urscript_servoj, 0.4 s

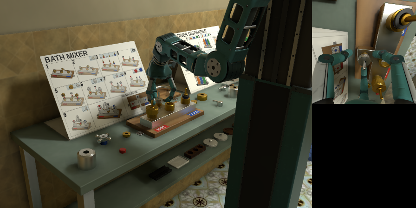R joints 99 10 91 -11 -63 -163, -7 -418 76, -1 0 -100, 41 91 -1, 55, tips 0 -41 153, 29 16 153, -29 17 153. Torso joints 805. Base. Camera 827 374 526, -67 -64 -38, -70 72 1
servoj([1.7283, 0.1759, 1.5919, -0.1990, -1.0912, -2.8490])
rq_move(160)
set_thumb([0.000, -0.041, 0.153])
set_index([0.029, 0.016, 0.153])
set_middle([-0.029, 0.017, 0.153])
set_torso([0.805])
set_base([0.000, 0.000, 0.0000])

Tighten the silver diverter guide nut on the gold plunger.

servoj([1.7337, 0.1726, 1.5912, -0.1835, -1.0805, -2.8689])
rq_move(235)
set_thumb([0.000, -0.023, 0.149])
set_index([0.013, 0.007, 0.146])
set_middle([-0.013, 0.007, 0.147])
set_base([0.000, 0.000, 0.0004])
